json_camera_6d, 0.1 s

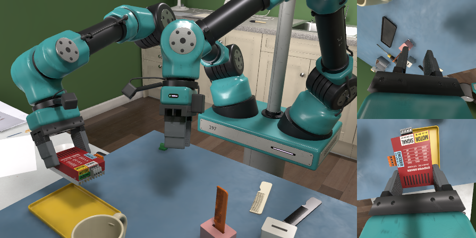R -230 76 713, 34 94 0, -61 22 -76, 66. L -1 43 671, -4 100 4, 24 -3 97, 36. Camera 478, 1 -91 -42
{"right": {"position": [-0.230, 0.076, 0.713], "rotation": [0.720, -0.258, -0.645, -0.608, 0.215, -0.765], "gripper": 0.066}, "left": {"position": [-0.001, 0.043, 0.671], "rotation": [-0.971, -0.051, 0.234, 0.236, -0.026, 0.972], "gripper": 0.036}}

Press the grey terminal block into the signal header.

{"right": {"position": [-0.236, 0.089, 0.703], "rotation": [0.627, -0.225, -0.746, -0.702, 0.251, -0.666], "gripper": 0.056}, "left": {"position": [-0.002, 0.043, 0.671], "rotation": [-0.971, -0.052, 0.234, 0.236, -0.026, 0.972], "gripper": 0.036}}
